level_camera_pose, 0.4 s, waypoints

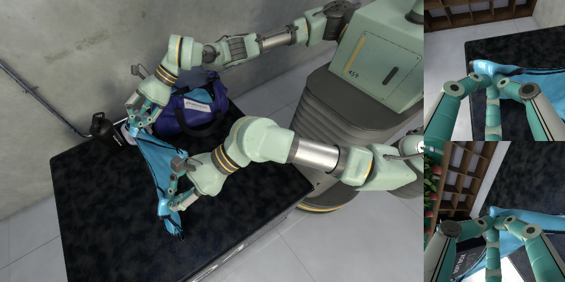R -267 447 377, -68 60 -43, 56 80 24, 0, tips 0 -9 144, 5 5 146, -8 2 148. L -131 453 142, -77 57 -29, -56 -39 73, 0, tips 0 5 147, 9 -7 146, -3 -4 148. Camera 834, -7 83 55, 100 9 0
R433612344432560457556580524000t500500500i500500500m500500500 L467613286423557471444461573000t500500500i500500500m500500500

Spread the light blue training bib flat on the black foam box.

R418592335420533450531594513042t500527481i466478464m538480462 L453592277408524469461453579051t500468474i464523465m538524459
